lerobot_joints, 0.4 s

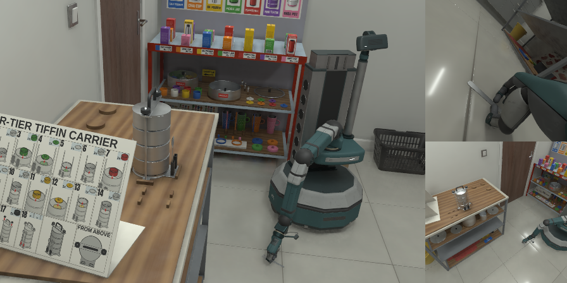R joints 50 92 77 -30 0, 443 -426 -4, 5 -6 -100, 65 -76 8, 1, tips 17 32 106, 19 52 108, 7 44 67. Torso joints 102. Base. Camera 2172 -1221 1620, -87 21 -45, 21 98 6
{"j1.pos": 49.5, "j2.pos": 92.2, "j3.pos": 76.5, "j4.pos": -30.1, "j5.pos": -0.1, "grip.pos": 1, "thumb_x.pos": 17.4, "thumb_y.pos": 31.7, "thumb_z.pos": 105.5, "index_x.pos": 19.0, "index_y.pos": 52.3, "index_z.pos": 107.6, "middle_x.pos": 6.5, "middle_y.pos": 43.5, "middle_z.pos": 66.7, "t1.pos": 102.4, "forward.pos": 0.0, "left.pos": 0.0, "turn_left.pos": 0.0}

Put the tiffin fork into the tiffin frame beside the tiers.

{"j1.pos": 49.6, "j2.pos": 90.0, "j3.pos": 78.9, "j4.pos": -30.4, "j5.pos": -0.2, "grip.pos": 0, "thumb_x.pos": 17.4, "thumb_y.pos": 32.8, "thumb_z.pos": 105.0, "index_x.pos": 20.1, "index_y.pos": 48.1, "index_z.pos": 105.3, "middle_x.pos": 6.5, "middle_y.pos": 44.5, "middle_z.pos": 65.2, "t1.pos": 102.5, "forward.pos": 0.0, "left.pos": 0.0, "turn_left.pos": 0.0}
